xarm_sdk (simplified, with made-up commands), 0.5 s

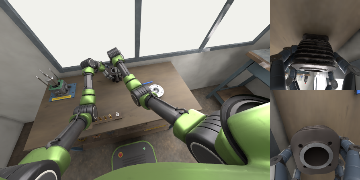R 765 1 84, -1 0 -100, -100 0 1, 97, tips 0 -56 146, 12 58 147, -12 58 147. L 765 62 74, 0 -57 -82, 100 0 -1, 93, tips 0 55 145, 12 -52 147, -12 -58 146. Base. Camera 109 -15 709, 55 -12 -82, -22 -98 0
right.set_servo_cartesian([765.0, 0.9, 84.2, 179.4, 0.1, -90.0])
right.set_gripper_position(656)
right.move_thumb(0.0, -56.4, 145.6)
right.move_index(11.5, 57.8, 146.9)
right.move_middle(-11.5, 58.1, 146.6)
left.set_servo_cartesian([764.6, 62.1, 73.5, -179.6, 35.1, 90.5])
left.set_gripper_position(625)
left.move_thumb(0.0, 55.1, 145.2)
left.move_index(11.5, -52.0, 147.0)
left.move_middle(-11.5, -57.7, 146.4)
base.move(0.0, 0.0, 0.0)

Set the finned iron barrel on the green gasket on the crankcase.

right.set_servo_cartesian([764.9, 1.4, 123.3, 179.8, -0.1, -90.0])
right.set_gripper_position(556)
right.move_thumb(0.0, -23.2, 144.0)
right.move_index(11.5, 28.3, 146.1)
right.move_middle(-11.5, 26.6, 145.6)
left.set_servo_cartesian([764.2, 61.6, 111.6, -179.9, 35.3, 90.2])
left.set_gripper_position(524)
left.move_thumb(0.0, 20.1, 141.6)
left.move_index(11.5, -27.2, 145.2)
left.move_middle(-11.5, -25.7, 145.5)
base.move(0.0, -0.2, 0.0)
